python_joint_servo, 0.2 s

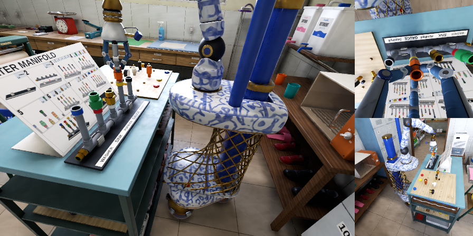R joints 21 12 51 113 -8 57 -19, 407 174 1023, 1 7 -100, 61 79 6, 19, tips 0 -13 146, 19 11 146, -16 10 145. Torso joints 523. Base. Camera 99 754 1235, 9 -81 -58, -99 -16 6
arm.servo_j([0.371, 0.213, 0.894, 1.980, -0.135, 0.986, -0.334])
arm.gripper.move(0.019)
arm.move_thumb(0.000, -0.013, 0.146)
arm.move_index(0.019, 0.011, 0.146)
arm.move_middle(-0.016, 0.010, 0.145)
torso.move(0.523)
base.move(0.000, 0.000, 0.000)

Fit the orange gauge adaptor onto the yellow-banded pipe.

arm.servo_j([0.355, 0.235, 0.884, 1.998, -0.158, 0.955, -0.315])
arm.gripper.move(0.004)
arm.move_thumb(0.001, 0.011, 0.131)
arm.move_index(-0.014, -0.009, 0.121)
arm.move_middle(0.014, -0.006, 0.124)
